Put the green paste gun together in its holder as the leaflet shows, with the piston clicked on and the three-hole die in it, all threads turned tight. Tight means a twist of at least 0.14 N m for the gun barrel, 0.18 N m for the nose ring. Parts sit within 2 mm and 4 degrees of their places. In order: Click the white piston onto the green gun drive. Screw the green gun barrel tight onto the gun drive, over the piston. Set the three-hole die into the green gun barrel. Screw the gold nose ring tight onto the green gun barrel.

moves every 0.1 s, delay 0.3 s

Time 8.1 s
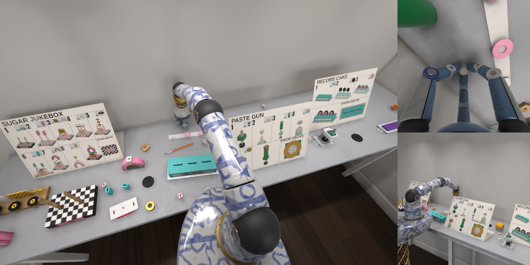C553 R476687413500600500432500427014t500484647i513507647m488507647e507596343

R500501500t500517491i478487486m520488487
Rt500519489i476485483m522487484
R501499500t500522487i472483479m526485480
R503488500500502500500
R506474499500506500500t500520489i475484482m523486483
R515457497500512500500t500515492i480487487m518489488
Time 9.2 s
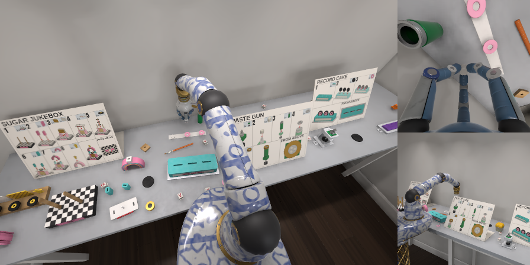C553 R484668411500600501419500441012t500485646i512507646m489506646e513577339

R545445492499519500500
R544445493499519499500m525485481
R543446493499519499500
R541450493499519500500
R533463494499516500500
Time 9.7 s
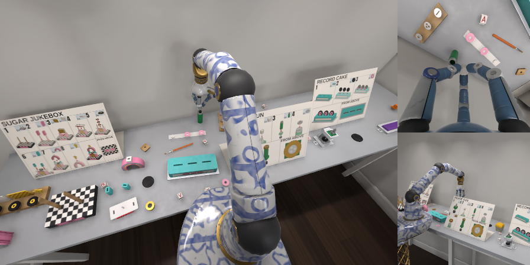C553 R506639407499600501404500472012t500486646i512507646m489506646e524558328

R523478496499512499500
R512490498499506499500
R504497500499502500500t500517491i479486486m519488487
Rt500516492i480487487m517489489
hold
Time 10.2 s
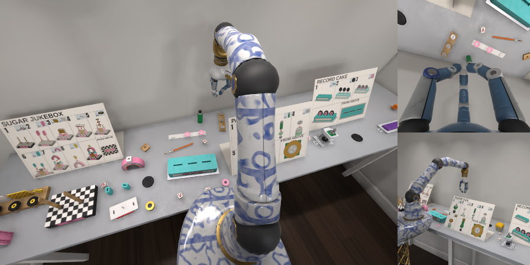C553 R522620404500600501400500500012t500486646i512507646m489506646e529551323

hold
hold
B500498500
B499492500
B497484500
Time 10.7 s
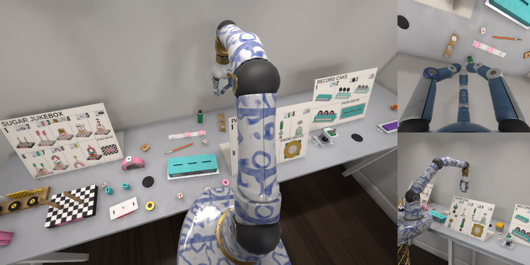C553 R523620404500600500400500501012t500485646i512507646m489506646e529552324

B496475500
B495466500
B493459501
B492454501
B492449500
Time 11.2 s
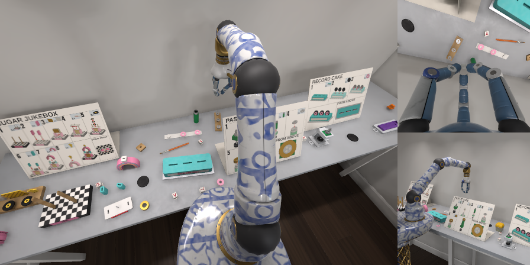C553 R523620404500600500400500501012t500485646i512507646m489506646e529552324

B492447500
B491445500
B491446500
B491447501
Rt501517491i481486487 B492452501
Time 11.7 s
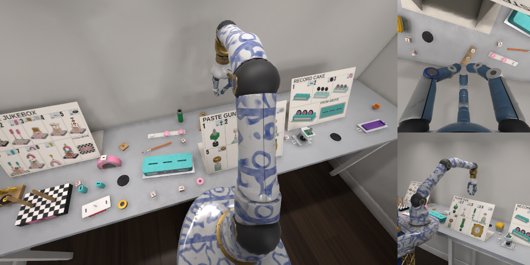C553 R523620404500600500400500501012t500485646i512507646m489506646e529552324

B493457500
B494464500
B495471500
B497481500
B498489500
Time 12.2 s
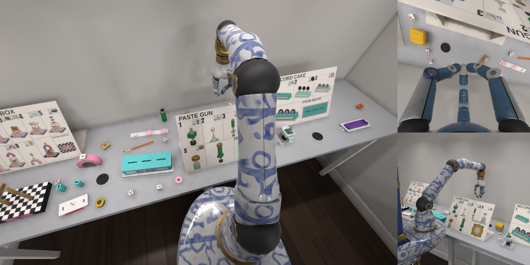C553 R523620404500600500400500501012t500485646i513507646m489506646e529552324

hold
hold
hold
hold
hold
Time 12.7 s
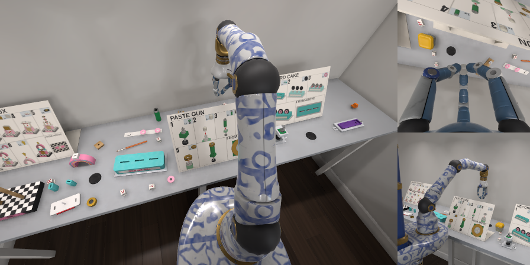C553 R523620404500600500400500501012t500485646i513507646m489506646e529552324

hold
R507494497
R517489493
R534487487
R548490482
R557493478
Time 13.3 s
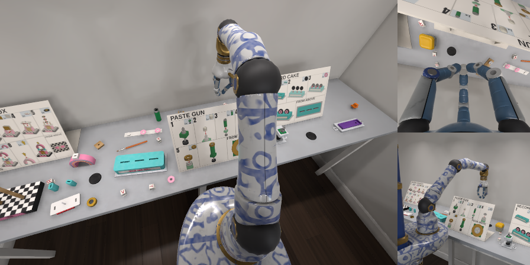C553 R526618403500600500400500500012t500485646i513507646m489506646e530550322

R561496477
R563503478500499500500t501517491m516488489
R563510480t501517491
R561519485t501517491
R560526490t501519489i478485485m519487487
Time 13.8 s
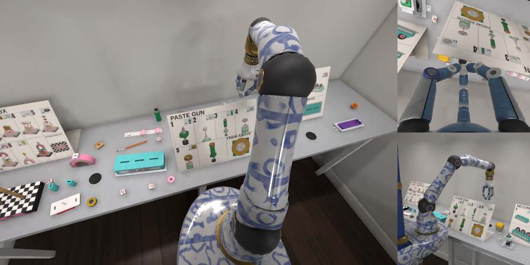C553 R555615392499600500400499500012t500485646i513507646m489506646e541543313

R558532495t501517490i480487487m517489489
R557536497500501499500t501519489i478486485m519488487
R556538499t501521487i475484482m522486484
R554538500t501523486i473482479m524484481
R553538500t501523486
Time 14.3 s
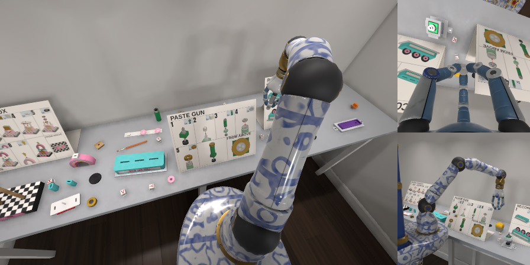C553 R586630387499600500400499500012t500485646i513507646m488506646e554548316

R549536500t501523486
R536531500t501523486m524485482
R522525500t501523486
R509515500t501523486
Rt501520488i476484482m521486485
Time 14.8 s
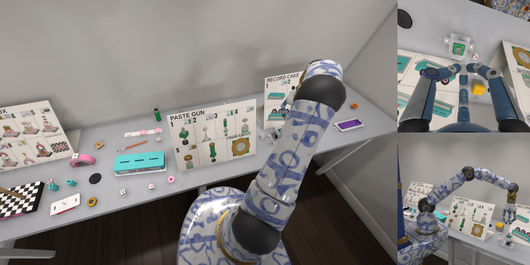C553 R611648387499600499400499500012t500486646i512507646m489506646e569562323

Rt501516491i481486487m516489489
Rt501517491
Rt501517491
R498502500t501517491
R497505499501500500500t501517491
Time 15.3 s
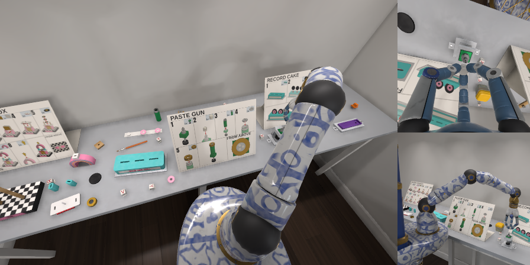C553 R614652387500600499400500500012t500485646i513507646m489506646e570564324

R497506498t501517491m516489490
R498507498t501517491
R499508500t501517491i480487487
R499509500t501517491
R500508500t501517491
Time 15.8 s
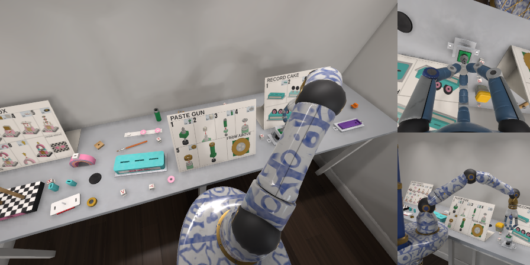C553 R613655387500600500400500500012t500485646i513507646m488506646e570564324

R500507499t501517491
R500506500t501517491
R500506500t501517491
R500506500t501517491
R500505500t501517491
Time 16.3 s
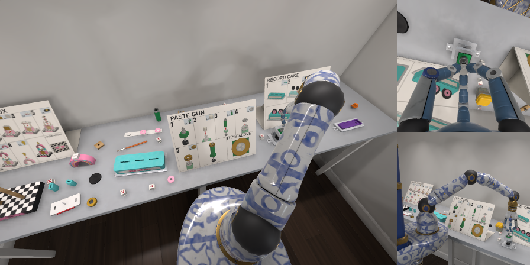C553 R612659387500600500400500500012t500485646i512507646m488506646e571565324

R500505500t501517491
R500506500t501519489i478485484m519487487
R500507500t501522488i475483482m521486485
R500508500t501523486i473482479m524485482e497503504
Rt501523486e497503504
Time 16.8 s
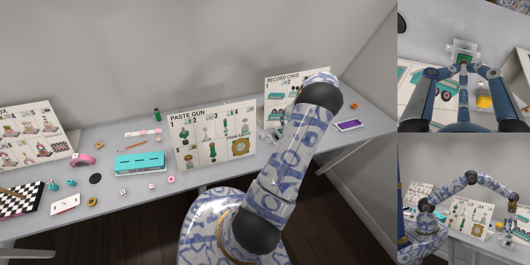C553 R613661387500600501400500500012t500485646i512507646m488506646e571566325

Rt501523486i474482480m523485483
Rt501523487
Rt501522487
R500506500t501517490i479486486m518488488
R500503500t500506497i492495496m506496497
R500501500t500499500i501500500m499500500
R500498500t500499500i501501500m499501500
R499494500t500499500i501501500m499501500
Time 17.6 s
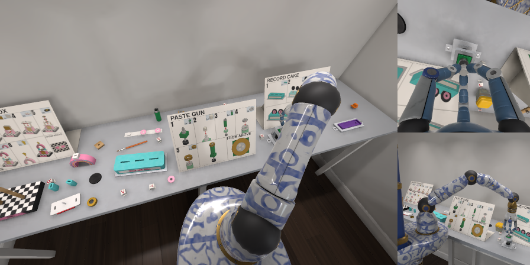C553 R613661387500600501400500500012t500485645i512507646m488506646e570566326

R495486502500498500500t500498500i501501500m499501500
R489478506500494500500t500495500i505503500m495503500
R477469511500488500500t500488500i510506500m489506500
R466463516500484500500t500484500i514508500m485509500
R459458519500482500500i512506500
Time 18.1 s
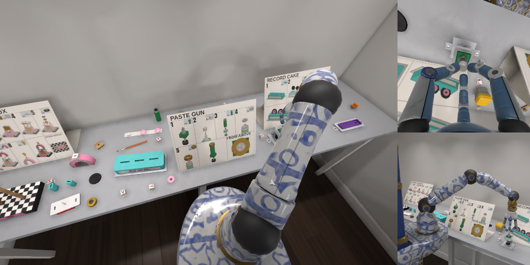C553 R610656388500600500400500497020t500481646i515509646m485508646e568564325

R456457521500482500500
R456457521500482500500
R456458521499481500500t500499501
R455458520499482501500
R454459520500482501500
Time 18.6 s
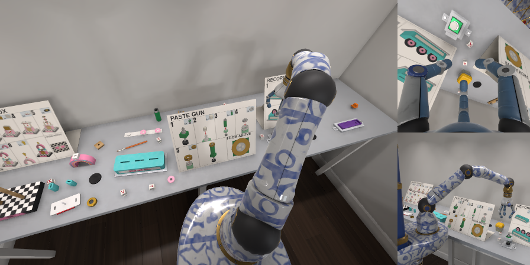C553 R590635397501600501406501466052t500466646i530517647m471517646e559557323

R453463518500482500500m499500500
R454468516500483500500
R462477513500486501500
R473484510500490501500
R485493505500494501500
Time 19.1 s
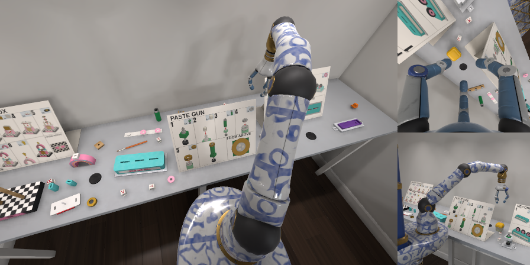C553 R566614407501600500421501438054t500465647i530517647m470517646e549558327

R495498502
hold
hold
hold
hold
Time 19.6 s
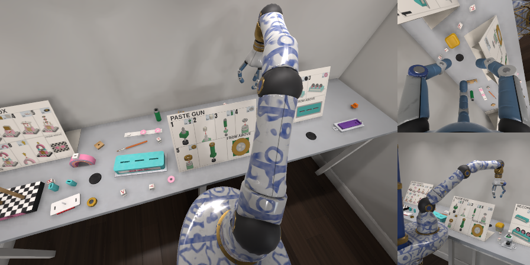C553 R558610409500600501428500431054t500465647i530517647m470517646e547560330

hold
R501500500
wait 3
B501502501
B503511504
B506523509
R497500500 B510536514
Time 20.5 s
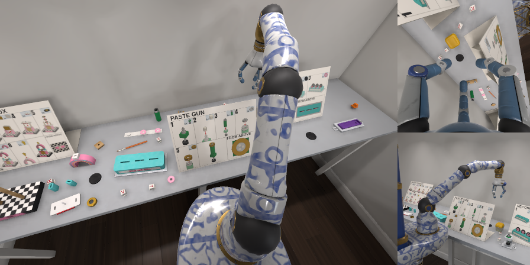C553 R559610409500600501428500431054t500465647i530517647m470517646e547560330

B513546518
B514554520
B515560522
B517565524
B517565525
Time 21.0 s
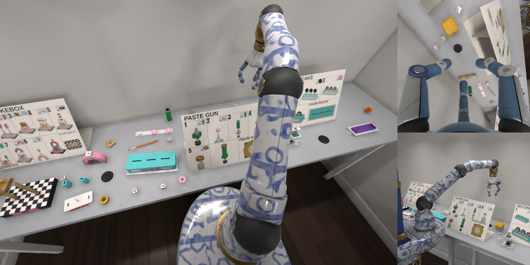C553 R559610409500600501428500431054t500465647i530517647m470517646e543560330

B516562523
B515557521
B513549519
B510539515
B508528510
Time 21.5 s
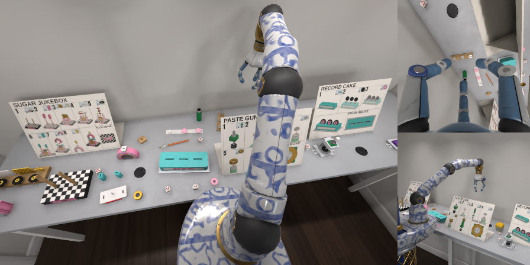C553 R559610409500600501428500431054t500465647i530517647m470517646e543560331

B504515505
hold
hold
R501499499500500500500
hold
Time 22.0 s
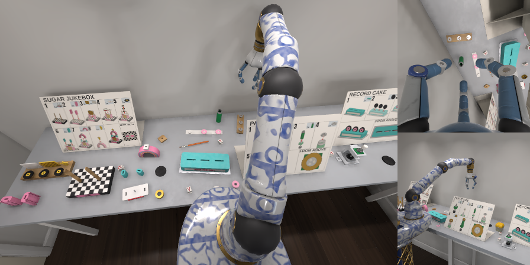C553 R559610409500600500428500431054t500465647i530517647m470517646e548560329

hold
hold
hold
R499502500
R494511502
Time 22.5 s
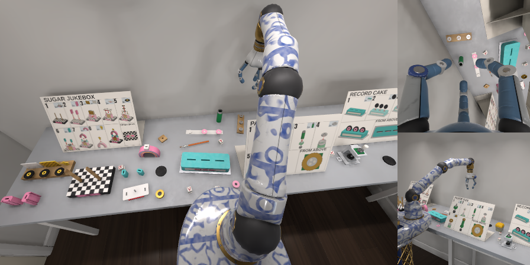C553 R559610409500600500428500431054t500465647i530517647m470517646e547560330

R486523505
R477539509
R471552512
R468558513500501500500
R466560513
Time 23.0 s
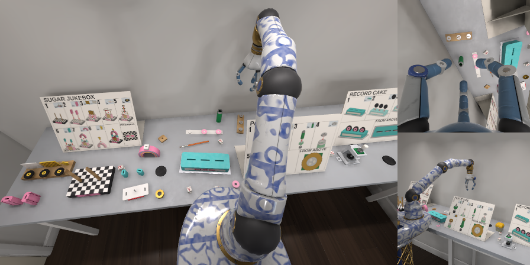C553 R555617411500600500428500431054t500465647i530517647m470517646e545561331

R466560513
R469556512
R477546509
R486534505
R494518502
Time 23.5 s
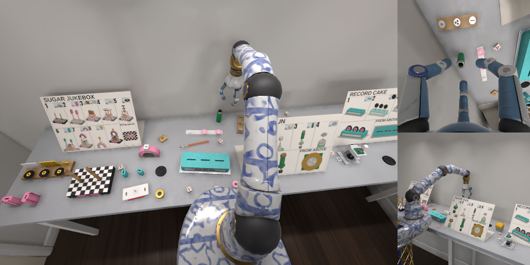C553 R538647418500600499428500431054t500465647i530517647m470517646e538572339

R497507501
hold
hold
hold
hold
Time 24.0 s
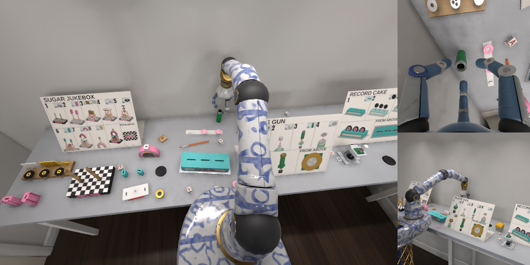C553 R533660420500600500428500431054t500465647i530517647m470517646e536577341

R500499500
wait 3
R497503503t500506500i496498500m504498500
R495507506
R495513506t500506500i496498500
R497516504i496498500m504498500
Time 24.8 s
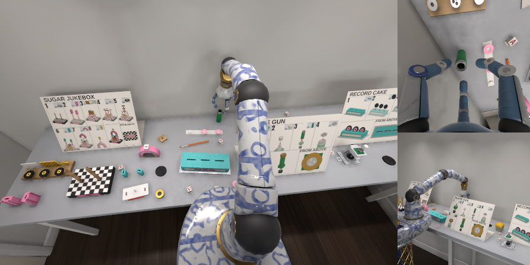C553 R532660420500600500428500431052t500466647i530517647m470517646e536577342

R499520502t500505499i495497499m505498499
R500523501t500500499i498499500m501500500
R500522500t500499500m501500501
R500519499
R500511499500500500500
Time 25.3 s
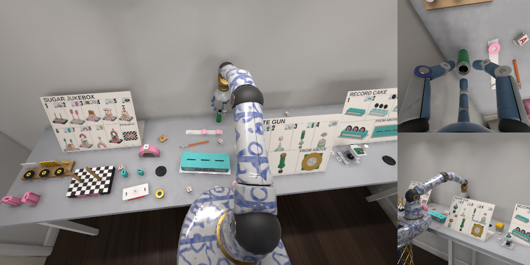C553 R531669422500600500428500431038t500474646i523513646m476514646e535584344

hold
hold
hold
R500500500t500505500i496498500m505497500
hold
R500501500t500505500i496498500m505497500
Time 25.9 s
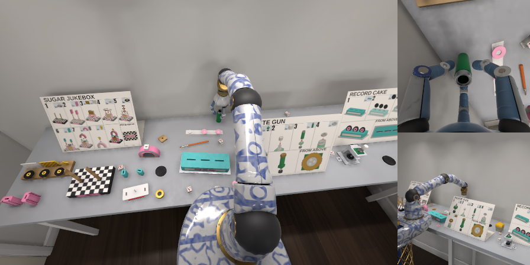C553 R531674422500600500428500431040t500472647i524514646m476514647e535586345

R500501500t500505500i496498500m505497499
R500501500t500505500i496498500m505497499
R500501500t500500499i496497500m501499500
R500502500t500505498i495497497m506496497
Rt500512494i486492492m516491491
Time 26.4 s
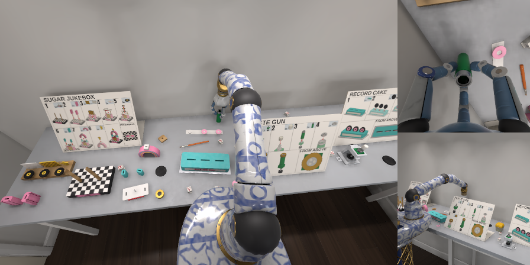C553 R531675422500600500428500431027t500478647i519511647m482511647e535586345

Rt500519491i478487487m523486486
Rt500520490i477487486m524486485
Rt500514495i484490492m517489491
Rt500513495i485491492
R500499499t500515493i482489490m519488489
R500489497500502500500t500517492i480488488m521486487
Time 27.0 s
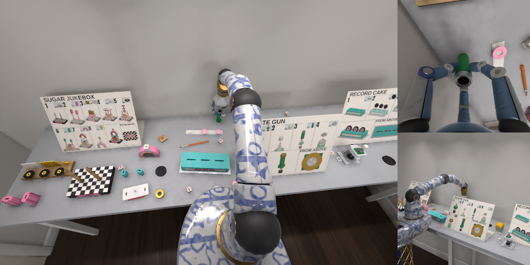C553 R531675422500600500428500431025t500479646i517510646m483511646e535587345

R501476494500504500500t500516493i482489490m519487489
R501461487500508500500t500514493i483490491m517488490
R501452480499511500500
R500456475499513500500t500516492i481489489m520487488
R500467473499513500500t500518491i479488487m522486486
R500483477499511500500t500519491i478487487m523485486
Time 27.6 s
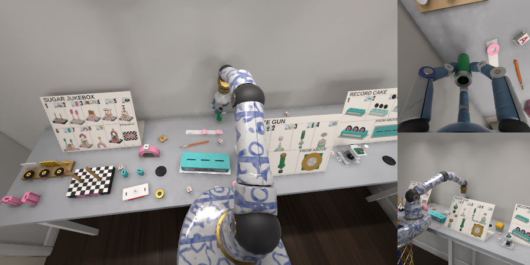C553 R531664418500600501422500437025t500479646i517510646m483510646e535573340

R500493483499509500500
R500499491499505500500
hold
hold
hold
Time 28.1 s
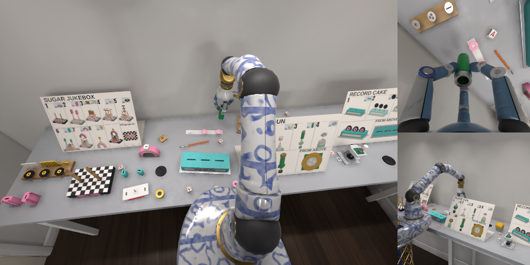C553 R531653407500600500411500454024t500479646i517510646m483510646e535561332

hold
hold
B499496501
B496489503
B493480505
B490472506
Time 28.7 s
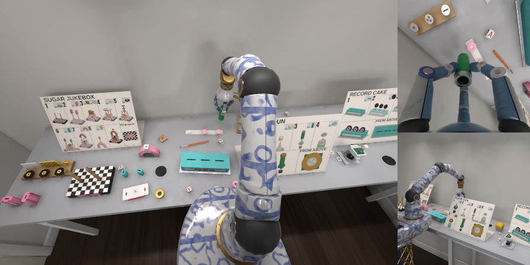C553 R531653407500600500411500454024t500479646i517510646m483510646e536561332

B488466507
B486459509
B485455510
B484451511
B483451511
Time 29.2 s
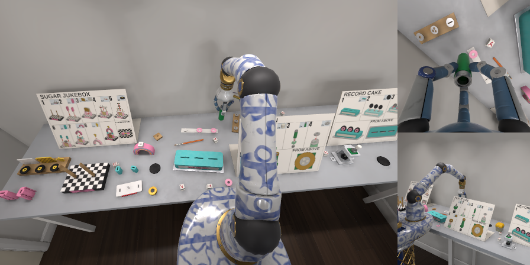C553 R531653407500600500411500454024t500479646i517510646m483510646e537561331

B483450512
B483452511
B485456510
Rm522484486 B486459509
B489466507
